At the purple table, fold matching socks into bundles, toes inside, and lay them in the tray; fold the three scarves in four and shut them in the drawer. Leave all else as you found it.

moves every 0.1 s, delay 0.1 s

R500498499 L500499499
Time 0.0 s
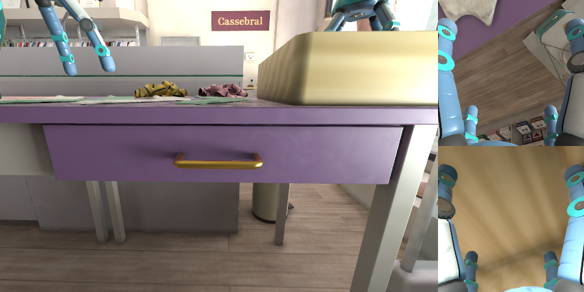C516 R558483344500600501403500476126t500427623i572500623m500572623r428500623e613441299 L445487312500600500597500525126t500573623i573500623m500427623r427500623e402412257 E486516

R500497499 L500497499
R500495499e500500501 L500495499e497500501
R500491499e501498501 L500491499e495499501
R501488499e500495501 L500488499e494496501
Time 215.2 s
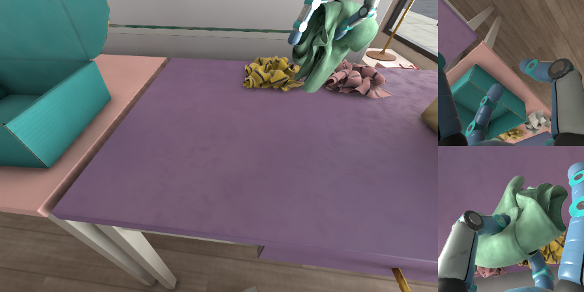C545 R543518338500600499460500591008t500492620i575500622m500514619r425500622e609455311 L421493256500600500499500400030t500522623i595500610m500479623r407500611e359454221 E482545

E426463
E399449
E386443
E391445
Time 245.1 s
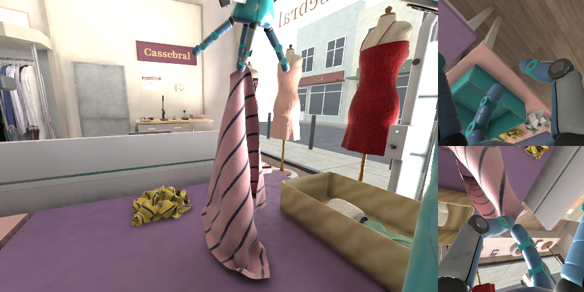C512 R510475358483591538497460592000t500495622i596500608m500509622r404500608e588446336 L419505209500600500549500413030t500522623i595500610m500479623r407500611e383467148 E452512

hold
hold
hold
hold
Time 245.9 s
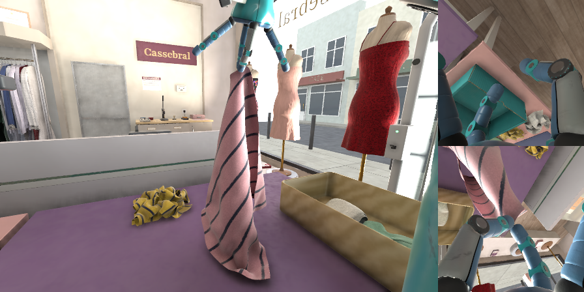C512 R510475358483591538497460592000t500495622i596500608m500509622r404500608e588446336 L419505209500600500549500413030t500522623i595500610m500479623r407500611e383467148 E452512

hold
hold
hold
hold
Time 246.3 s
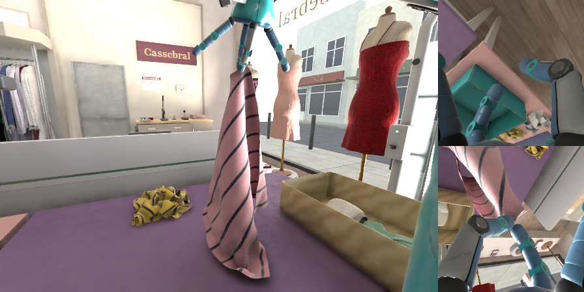C512 R510475358483591538497460592000t500495622i596500608m500509622r404500608e588446336 L419505209500600500549500413030t500522623i595500610m500479623r407500611e383467148 E452512

hold
hold
hold
hold
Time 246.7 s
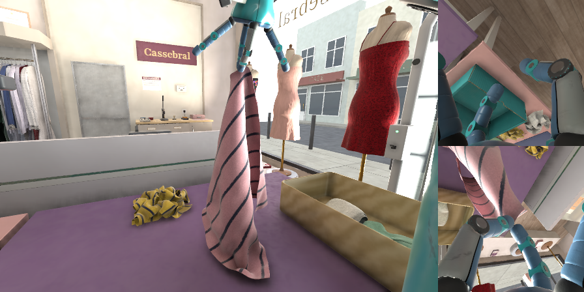C512 R510475358483591538497460592000t500495622i596500608m500509622r404500608e588446336 L419505209500600500549500413030t500522623i595500610m500479623r407500611e383467148 E452512

hold
hold
E501505
E501526
E500553
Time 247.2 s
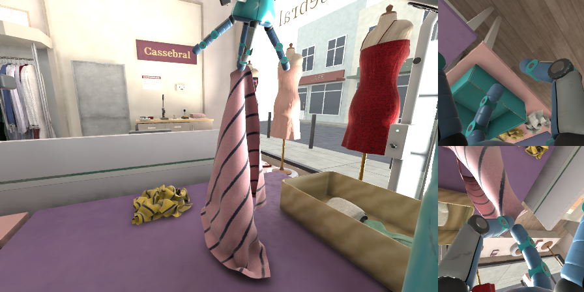C513 R510475358483591538497460592000t500495622i596500608m500509622r404500608e589446336 L419505209500600500549500413030t500522623i595500610m500479623r407500611e383466148 E452513

E500573
E500571
E500549
hold
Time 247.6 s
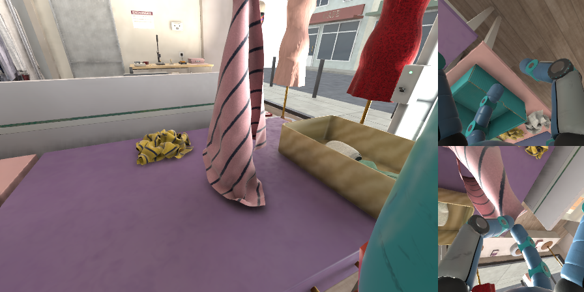C529 R510469360483591538497460592000t500495622i596500608m500509622r404500608e589439337 L419498211500600500549500413030t500522623i595500610m500479623r407500611e383460150 E452529

hold
hold
hold
hold
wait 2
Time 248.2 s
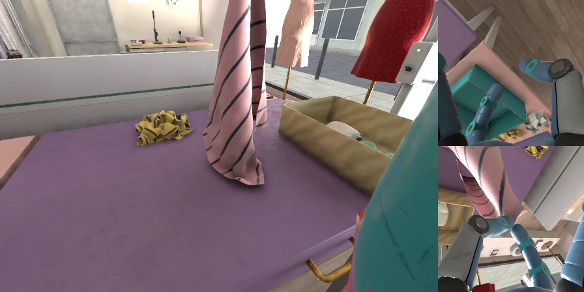C532 R510467361483591538497460592000t500495622i596500608m500509622r404500608e589438338 L419497211500600500549500413030t500522623i595500610m500479623r407500611e383459150 E452532

R500494499e500495500 L500494500e500495499
R500487499e499491501 L500487500e501487499
R501480500e498489503 L501480499e501481499
R501475500e497487504 L501475499e501478500
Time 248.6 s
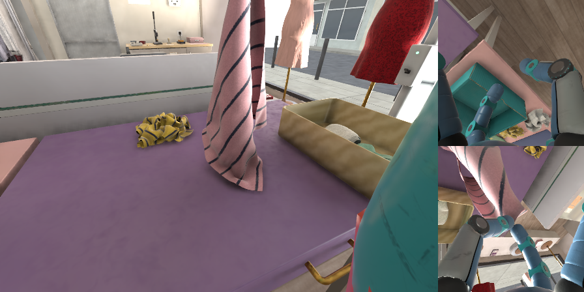C532 R509467360483591538497460592000t500495622i596500608m500509622r404500608e588439338 L419496212500600500549500413030t500522623i595500610m500479623r407500611e383459150 E452532

R501476500e498485503 L501477500e501479500
R500480499e498485502 L500480499e500481499
R500481499e499485502 L500481499e500481499
R500479499e499484502 L501480500e500480500
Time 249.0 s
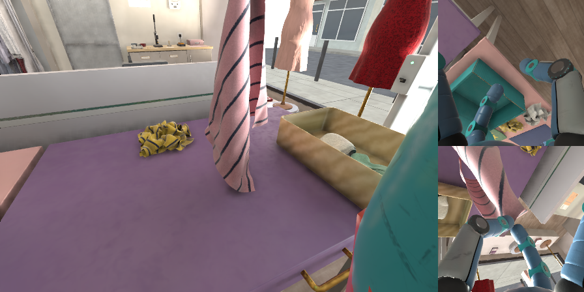C532 R509466361483591538497461592000t500495622i596500608m500509622r404500608e587442340 L419495211500600500549500413030t500522623i595500610m500479623r407500611e384458150 E452532

R501479500e499485502 L501479500e500480500
R501481500e499486503 L500480499e500481499
R500481499e499485503 L500481499e500481499
R500483499e500484502 L501484500e500481499
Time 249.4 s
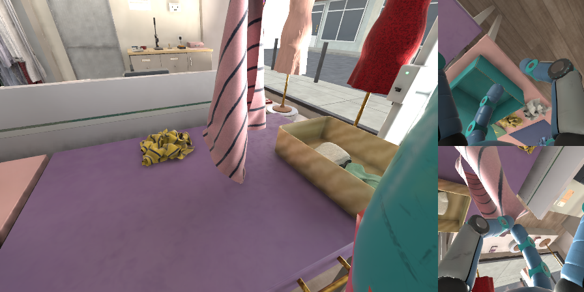C532 R509466361483591538497461592000t500495622i596500608m500509622r404500608e587444341 L419496211500600500549500413030t500522623i595500610m500479623r407500611e384458150 E452532

R500490500e500493502 L501491500
Re500501502
hold
R501498499
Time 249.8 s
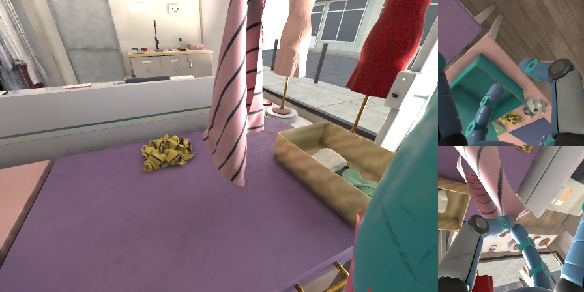C532 R509468361483591538497460592000t500495622i596500608m500509622r404500608e586445342 L419498212500600500549500413030t500522623i595500610m500479623r407500611e384458150 E452532

hold
hold
R498494492501500500500
R495490484502500501500
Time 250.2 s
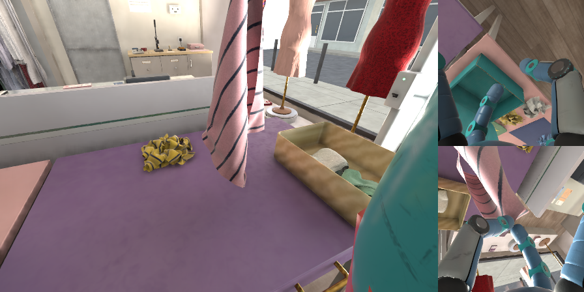C532 R509467360483591539497460592000t500495622i596500608m500509622r404500608e586445342 L419497212500600500549500413030t500522623i595500610m500479623r407500611e384458150 E452532

R493488481502500501500
R493488482502500501500
R494488482503500501500
R494489482e487494504
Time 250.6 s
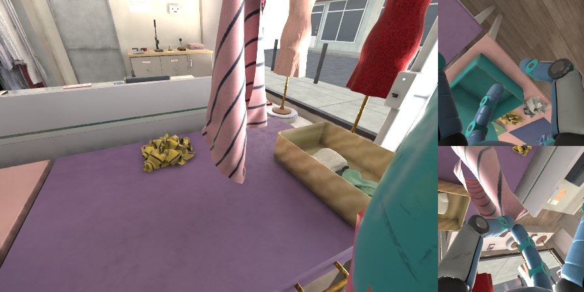C532 R506463352481589542497457590000t500495622i596500608m500509622r404500608e582445344 L419497212500600500549500413030t500522623i595500610m500479623r407500611e384458150 E452532

R494489482502500501500e488491502
R494488481502499501500e489489500
R494489481502499501500e489488499
R494489483502500501500e488489500
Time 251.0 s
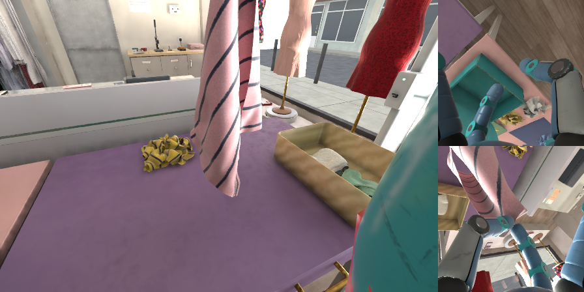C532 R503458344480587544497454589000t500495622i596500608m500509622r404500608e576441345 L419498212500600500549500413030t500522623i595500610m500479623r407500611e384458150 E452532

R497493490e492493500
R499497496e498497500
hold
R501499500
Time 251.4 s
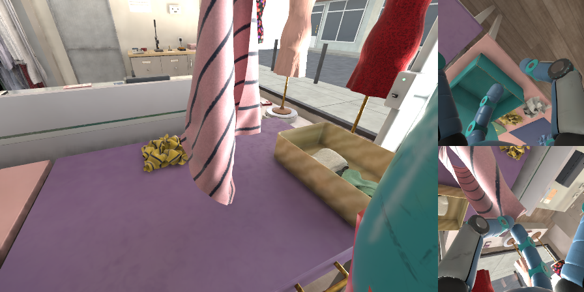C532 R502456341479587546498453588000t500495622i596500608m500509622r404500608e573438345 L419498212500600500549500413030t500522623i595500610m500479623r407500611e384458150 E452532

hold
R499499500 B500500499
B500500497
R499499499 L500499501 B500500495
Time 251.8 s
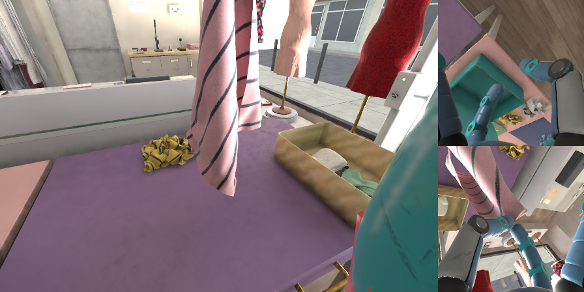C532 R501456341479587545498453588000t500495622i596500608m500509622r404500608e573438345 L419498212500600500549500413030t500522623i595500610m500479623r407500611e384458150 E452532

R499498499 L500499503500501500500 B500500492
R498498499500499500500 L501498503 B500500489
R498498498 L502498502500501500500 B500499487
R496498498500498500500 L502499502500501500500 B500499486
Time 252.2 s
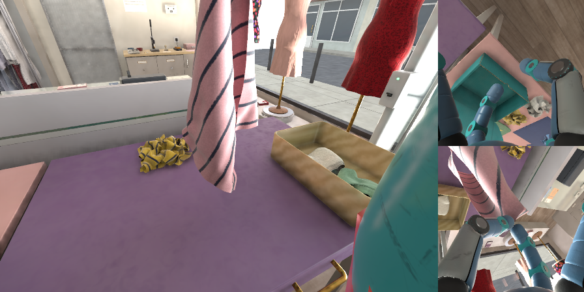C532 R500456341479587545497453588000t500495622i596500608m500509622r404500608e571438345 L419498213500600500548500412030t500522623i595500610m500479623r407500611e384458150 E452532

R492498499501498500500 L501499503500501500500 B500498485
R490499499501497500500 L501499503500501500500 B500498483
R490499499500497500500 L502499502 B500497482
R489498498500497500500 L502498502500501500500 B500497481
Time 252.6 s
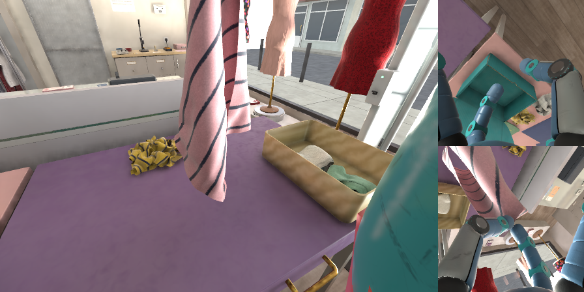C532 R496456341478587545494453588000t500495622i596500608m500509622r404500608e568438346 L419498214500600500546500411030t500522623i595500610m500479623r407500611e383459152 E452532

R488498498500497501500 L502498502 B500496480
R487498498500496501500 L502499502 B500495478
R486499498500496500500 L502499503 B500494477
R484499497500496500500 B499494478
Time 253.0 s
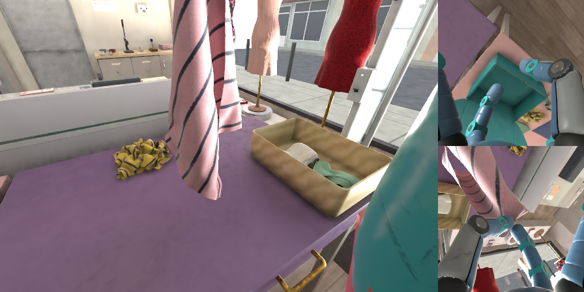C532 R490456340475586544489453587000t500495622i596500608m500509622r404500608e562439348 L419498216500600500546500411030t500522623i595500610m500479623r407500611e383459154 E452532

R482499497500496500500 L501499501 B499493478
R483498495500495500500 L502499501501501500500 B499492475
R484498496500495500500 L502498502 B499491477
R483499496500495500500 L502498501 B498490477
